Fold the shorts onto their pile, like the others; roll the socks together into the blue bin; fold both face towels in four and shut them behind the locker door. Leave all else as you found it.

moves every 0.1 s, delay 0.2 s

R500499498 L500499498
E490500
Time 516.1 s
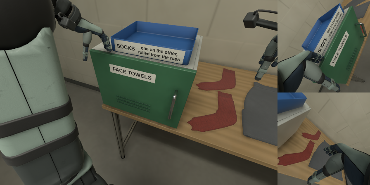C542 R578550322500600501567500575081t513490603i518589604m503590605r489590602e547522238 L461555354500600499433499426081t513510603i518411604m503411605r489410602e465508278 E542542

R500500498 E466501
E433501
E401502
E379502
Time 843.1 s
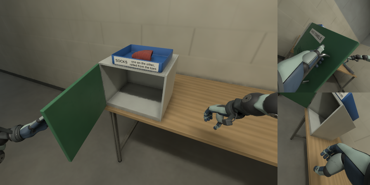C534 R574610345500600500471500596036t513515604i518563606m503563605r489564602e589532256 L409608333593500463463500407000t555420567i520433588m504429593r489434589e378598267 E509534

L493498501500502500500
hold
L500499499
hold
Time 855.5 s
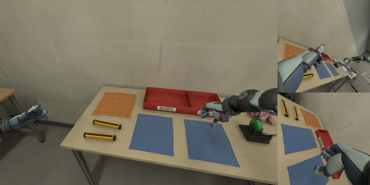C536 R569609348500600500467500594036t513515604i518563606m503563605r489564602e588532260 L391607340593500464464500407000t555420567i520433588m504429593r489434589e385602276 E506536

hold
hold
hold
hold
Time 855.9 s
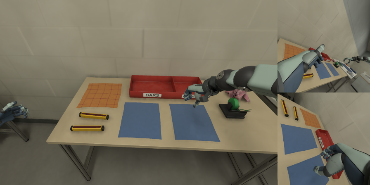C540 R555607355500600500457500590036t513515604i518563606m503563605r489564602e584530270 L379605328597500475475500403000t555420567i520433588m504429593r489434589e380600264 E500540

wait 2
Lt504504503i500498504m500499501
Lt510525516i499493512m500496504r500498503
Lt500551531i498485515m500492507r500491509
Lt472572534i498484511m500487509r500485511
Lt452569522i499487504m500488507r501482510
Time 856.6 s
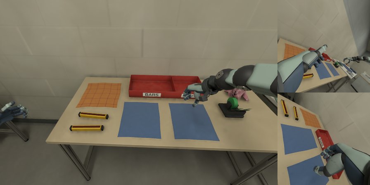C540 R555607356500600500457500590036t513515604i518563606m503563605r489564602e584530270 L378605327597500475475500403000t561432576i519427597m504427596r489433591e380600263 E500540

Lt460546508m500492504r500484505
Lt479524498m500494502
Lt490510497r500496500
Lt493504499
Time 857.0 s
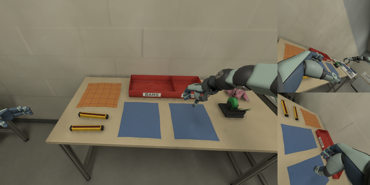C540 R555607356500600500457500590036t513515604i518563606m503563605r489564602e584530270 L378605327597500475475500403080t521505605i518411604m504413604r489412602e380600263 E500540

hold
hold
hold
E496500
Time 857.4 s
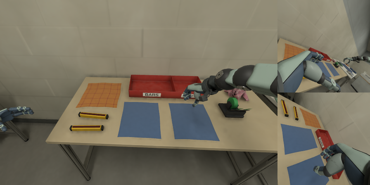C540 R555607356500600500457500590036t513515604i518563606m503563605r489564602e584530270 L378605327597500475475500403081t513511603i518411604m504410605r489410602e380600263 E500540

E480497
E453494
E421489
E391485
E367482
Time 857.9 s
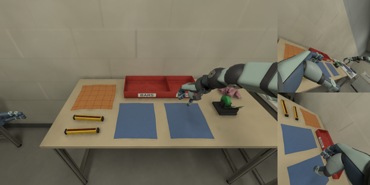C540 R545608360500600500450500587036t513515604i518563606m503563605r489564602e580530277 L371605318598500482482500402081t512510603i518411604m504410605r489410602e377600255 E496539

E351479
E343478
E345479
E357480
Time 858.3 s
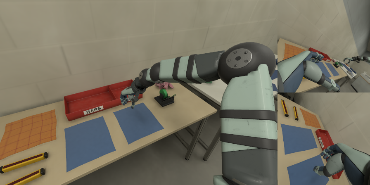C535 R471609366500600500414500550036t513515604i518563606m503563605r489564602e543532312 L341607243594500534534500406081t512511603i518411604m504410605r489410602e378602191 E466535

E377483
E405487
E438492
hold
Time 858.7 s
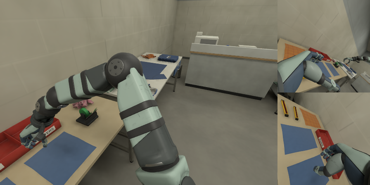C530 R392612324500600500401500489036t513515604i518563606m503563605r489564602e482534323 L361609148556500583583500444081t512511603i518411604m504410605r489410602e422604128 E429530

hold
hold
hold
hold
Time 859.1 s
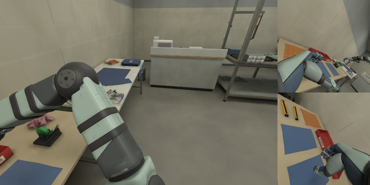C529 R374612300500600500405500468036t513515604i518563606m503563605r489564602e462535318 L380610121537500593593500463081t512511603i518411604m504410605r489410602e444605114 E417529

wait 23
E504499
E517499
E535499
E558498
E580497
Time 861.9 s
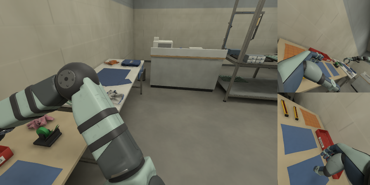C528 R375612302500600500405500470036t513515604i518563606m503563605r489564602e463535318 L378610123538500592592500462081t512511603i518411604m504410605r489410602e442605115 E418529

E602496
E623496
E641496
E655495
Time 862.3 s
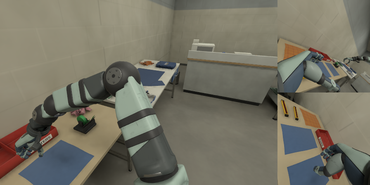C528 R404613334500600500400500500036t513515604i518563606m503563605r489564602e493535324 L353610163564500577577500436081t512511603i518411604m504410605r489410602e411605136 E435528

E667494
E676494
E682494
E684494
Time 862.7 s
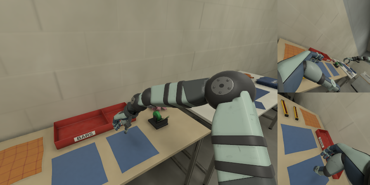C527 R489613367500600500420500560036t513515604i518563606m503563605r489564602e553536305 L345611261598500522522500402081t512511603i518411604m504410605r489410602e375606205 E473527

E683494
E678494
E669494
E658495
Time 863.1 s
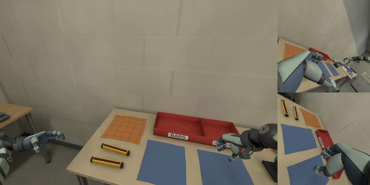C525 R593614330500600500487500599036t513515604i518563606m503563605r489564602e593536240 L416612358584500446446500416081t512511603i518411604m504410605r489410602e397607297 E518525

E643495
E626496
E606496
E584497
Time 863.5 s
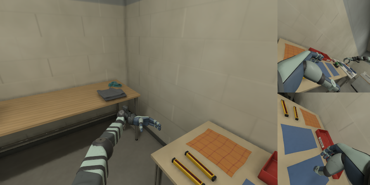C524 R638614241500600500555500584036t513515604i518563606m503563605r489564602e580537172 L522612378528500404404500472081t512511603i518411604m504410605r489410602e468607343 E559524

E561498
E537499
hold
hold
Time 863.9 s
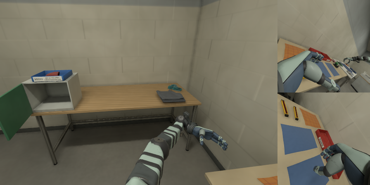C523 R632615183500600500584500555036t513515604i518563606m503563605r489564602e552538143 L581613354488500401401500512081t512511603i518411604m504410605r489410602e518608345 E582523

hold
hold
hold
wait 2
B500500501
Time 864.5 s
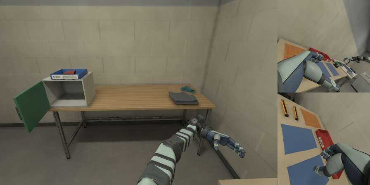C523 R629615175500600500587500549036t513515604i518563606m503563605r489564602e547538140 L589613349482500402402500518081t512511603i518411604m504410605r489410602e525608343 E586523

B500500506
B500500514
B500500522
B500500529
B500500536
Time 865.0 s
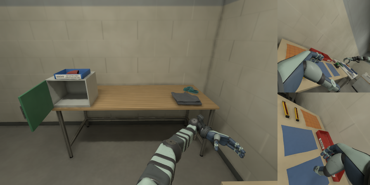C523 R629615175500600500587500549036t513515604i518563606m503563605r489564602e546538140 L589613349482500402402500518081t512511603i518411604m504410605r489410602e526608343 E586523

B500500543
B500500550
B500500556
B500500561
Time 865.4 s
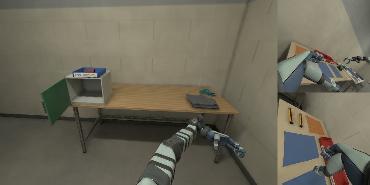C523 R629615175500600500587500549036t513515604i518563606m503563605r489564602e545538139 L589613349482500402402500518081t512511603i518411604m504410605r489410602e527608342 E586523

B500500566
B500500571
B500500575
B500500578
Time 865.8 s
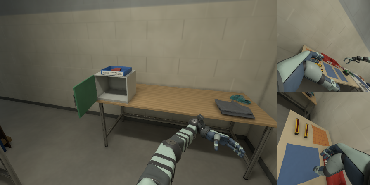C523 R629615175500600500587500549036t513515604i518563606m503563605r489564602e544537138 L589613349482500402402500518081t512511603i518411604m504410605r489410602e528608342 E586523

B500500580
B500500581
B500500582
B500500583
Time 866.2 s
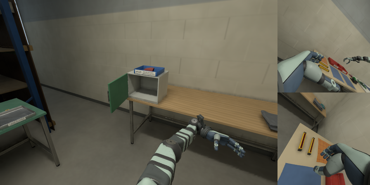C523 R629615175500600500587500549036t513515604i518563606m503563605r489564602e544537138 L589613349482500402402500518081t512511603i518411604m504410605r489410602e529608342 E586523

B500500583
B500500582
B500500580
B500500577
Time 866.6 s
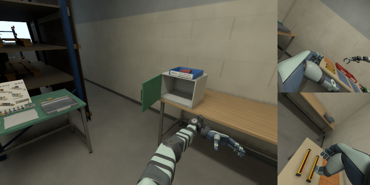C523 R629615174500600500587500549036t513515604i518563606m503563605r489564602e546538140 L589613349482500402402500518081t512511603i518411604m504410605r489410602e525608343 E586523

B500500574
B500500570
B500500566
B500500561
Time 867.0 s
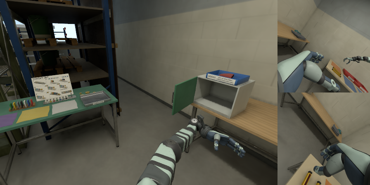C523 R629615174500600500587500549036t513515604i518563606m503563605r489564602e544538138 L589613349482500402402500518081t512511603i518411604m504410605r489410602e528608342 E586523

B500500555
B500500549
B500500542
B500500535
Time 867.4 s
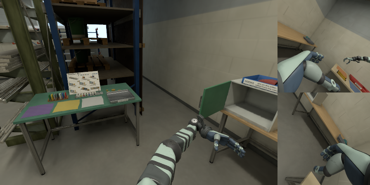C523 R629615174500600500587500549036t513515604i518563606m503563605r489564602e545538138 L589613349482500402402500518081t512511603i518411604m504410605r489410602e527608342 E586523

B500500528
B500500521
B500500514
hold
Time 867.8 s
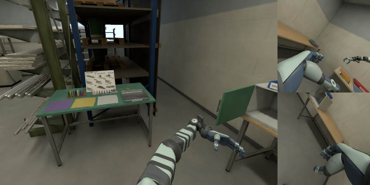C523 R630615174500600500587500549036t513515604i518563606m503563605r489564602e546538139 L589613349482500402402500518081t512511603i518411604m504410605r489410602e526608342 E586523

hold
hold
B500500500
hold
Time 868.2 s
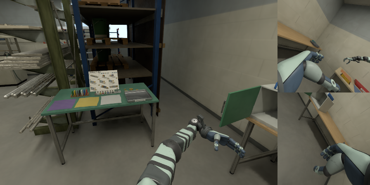C523 R630615174500600500587500549036t513515604i518563606m503563605r489564602e547538140 L589613349482500402402500518081t512511603i518411604m504410605r489410602e525608343 E586523

hold
hold
hold
hold
hold
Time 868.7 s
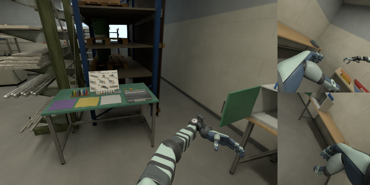C523 R629615175500600500587500549036t513515604i518563606m503563605r489564602e547538140 L589613349482500402402500518081t512511603i518411604m504410605r489410602e525608343 E586523

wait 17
L499499498
L504497494499500500500
L513495487497501499500
L523493479496501498500e512499495
L534490469495501499500e514497494
L543487459494501500500e519496491
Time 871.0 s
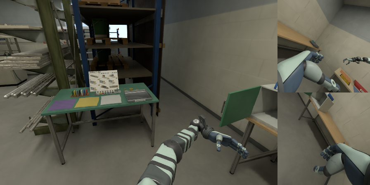C523 R630615174500600500587500549036t513515604i518563606m503563605r489564602e547538140 L592612346481498402402501519081t512511603i518411604m504410605r489410602e527608342 E586523

L550486448494501500500e524495488
L554486437496501501500e526491486
L555487425499501503500e528487485
L553490415504500505500
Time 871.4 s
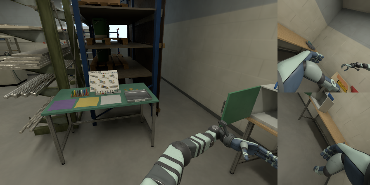C523 R630615174500600500587500549036t513515604i518563606m503563605r489564602e547538140 L610607330479489403402503521081t512511603i518411604m504410605r489410602e534606338 E586523

L547495407509499505500
L539503403515498505500
L529513404522498504500
Re503502501 L518522412529497503500e524467475
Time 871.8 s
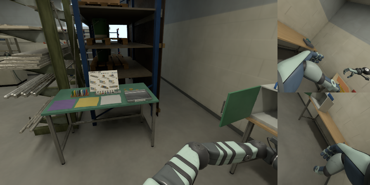C523 R629615175500600500587500549036t513515604i518563606m503563605r489564602e546537140 L633604295478493403403496522081t512511603i518411604m504410605r489410602e546599331 E586523

L508531427534496500500e519466475
L499537446539497497500e516464474
L495539469542497494500e512460473
L494536490543497491500
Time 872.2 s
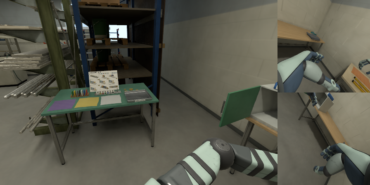C523 R629615175500600500587500549036t513515604i518563606m503563605r489564602e546537140 L642615258481530407402485515081t512511603i518411604m504410605r489410602e555585321 E586523

L494530509542498489500
L495521522540498489500
L496513530537499490500
L497505532532499491500
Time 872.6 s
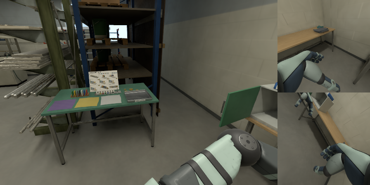C523 R629615175500600500587500549036t513515604i518563606m503563605r489564602e546537140 L641632252491581443400492504081t512511603i518411604m504410605r489410602e559568312 E586523

L498499530526499492500
L498496525520500494500
L498497517513500496500
L498498508506500498500
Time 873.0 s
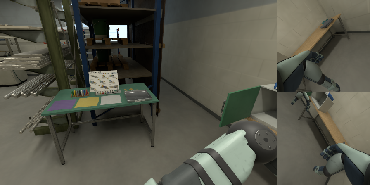C523 R629615175500600500587500549036t513515604i518563606m503563605r489564602e546537140 L640636267505599488400505501081t512511603i518411604m504410605r489410602e558557305 E586523

L499499502
hold
hold
hold
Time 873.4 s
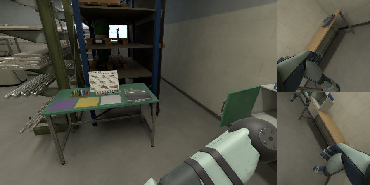C523 R629615175500600500587500549036t513515604i518563606m503563605r489564602e546538140 L640635272509600500400509503081t512511603i518411604m504410605r489410602e557555303 E586523

hold
hold
L498499502
hold
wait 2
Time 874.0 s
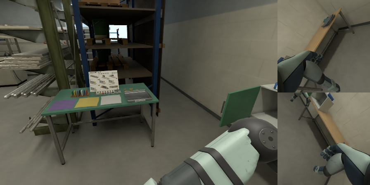C523 R629615175500600500587500549036t513515604i518563606m503563605r489564602e546537140 L640635272508600500400508502081t512511603i518411604m504410605r489410602e557555303 E586523

L499500500 E498500
E486504
E462510
E432518
E401526
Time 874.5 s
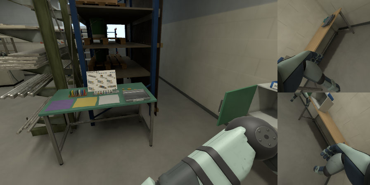C523 R631615179500600500585500552036t513515604i518563606m503563605r489564602e549537142 L639635277508600500400508499081t512511603i518411604m504410605r489410602e554555305 E584523

E374533
E355539
E344542
E342542
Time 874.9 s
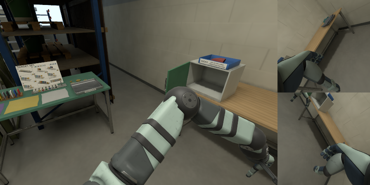C530 R638612240500600500556500583036t513515604i518563606m503563605r489564602e579534172 L604632332508600503410508458081t512511603i518411604m504410605r489410602e515552322 E559530

E348540
E364536
E388530
E418522
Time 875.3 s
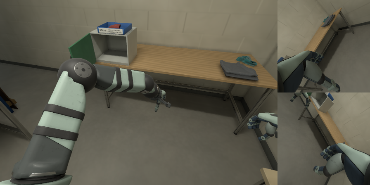C540 R597607326500600500492500600036t513515604i518563606m503563605r489564602e593530236 L513628377504600508456508411081t512511603i518411604m504410605r489410602e450547314 E521540

E452513
hold
hold
hold
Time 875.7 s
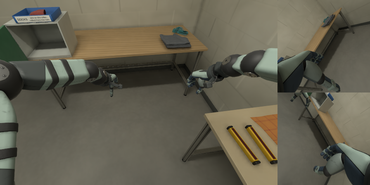C546 R557605355500600500458500591036t513515604i518563606m503563605r489564602e584528269 L461626374501600508489508401081t512511603i518411604m504410605r489410602e423545294 E501546

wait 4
B500500499
B501499494
B502499486
B503498478
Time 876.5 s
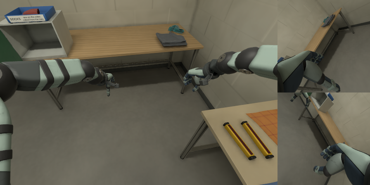C546 R555605356500600500457500590036t513515604i518563606m503563605r489564602e583527271 L458626374501600508490508401081t512511603i518411604m504410605r489410602e422545293 E500546

B504497471
B505496464
B506496457
B506496450
